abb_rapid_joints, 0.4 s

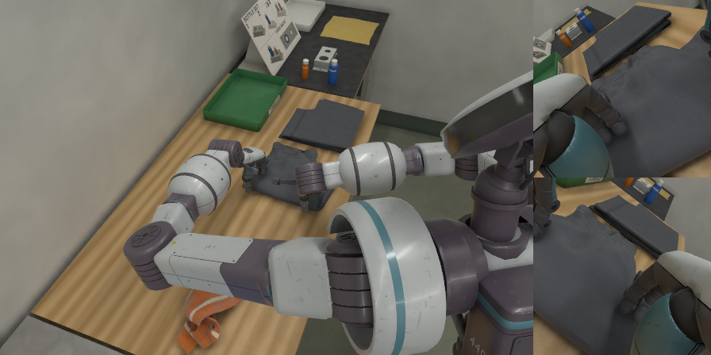R joints 84 12 -96 93 26 -95 111, 680 111 41, 7 -3 -100, 90 -42 8, 71, tips 21 13 153, 30 104 155, 6 104 154. L joints 66 49 -61 84 73 -41 -12, 793 271 43, 6 -5 -100, -79 60 -8, 71, tips 21 -12 153, 30 -104 154, 5 -104 155. Torso joints 514. Base. Camera -310 422 1136, 70 -12 -70, -17 -98 0
T_ROB_R: MoveAbsJ [83.6,12.4,-96.3,93.1,26.2,-95.0,110.8], vmax, fine, tool0;
T_ROB_R: g_MoveTo 70.6;
T_ROB_R: Set_thumb [21.1,12.6,153.3];
T_ROB_R: Set_index [29.8,103.7,154.5];
T_ROB_R: Set_middle [5.8,103.5,154.5];
T_ROB_L: MoveAbsJ [66.1,49.3,-61.3,83.6,73.2,-41.2,-12.2], vmax, fine, tool0;
T_ROB_L: g_MoveTo 71.4;
T_ROB_L: Set_thumb [21.0,-12.2,153.2];
T_ROB_L: Set_index [30.2,-104.0,154.2];
T_ROB_L: Set_middle [5.5,-104.1,154.7];
Set_torso [513.6];
Set_base [0.0,0.0,0.0];

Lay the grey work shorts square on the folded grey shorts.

T_ROB_R: MoveAbsJ [83.1,12.2,-97.3,91.7,25.7,-93.5,111.2], vmax, fine, tool0;
T_ROB_R: g_MoveTo 71.0;
T_ROB_R: Set_thumb [21.3,11.9,153.3];
T_ROB_R: Set_middle [5.8,103.7,154.5];
T_ROB_L: MoveAbsJ [65.5,48.2,-61.6,82.0,73.0,-40.2,-13.0], vmax, fine, tool0;
T_ROB_L: Set_thumb [21.1,-12.0,153.2];
T_ROB_L: Set_index [30.1,-104.2,154.2];
T_ROB_L: Set_middle [5.5,-104.4,154.7];
Set_base [0.1,0.0,0.0];
